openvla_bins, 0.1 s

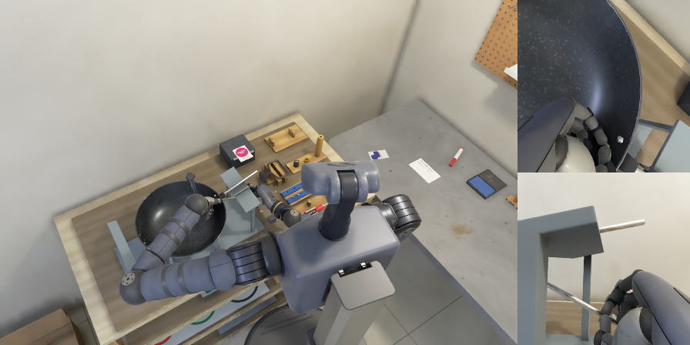R -56 94 1693, -82 11 57, -15 -99 -1, 0, tips 17 42 105, 19 56 107, 7 45 63, -11 43 56, -22 42 51. L -153 111 1583, 64 -7 77, 71 -33 -62, 0, tips 18 -36 106, 19 -54 108, 7 -44 65, -10 -42 58, -22 -41 53. Base. Camera 1478, 2 -62 -78

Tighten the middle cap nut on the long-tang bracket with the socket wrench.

128 128 128 128 128 128 0 128 128 128 128 128 128 128 128 128 128 128 128 128 128 128 128 128 128 128 128 128 0 128 128 128 128 128 128 128 128 128 128 128 128 128 128 128 128 128 128
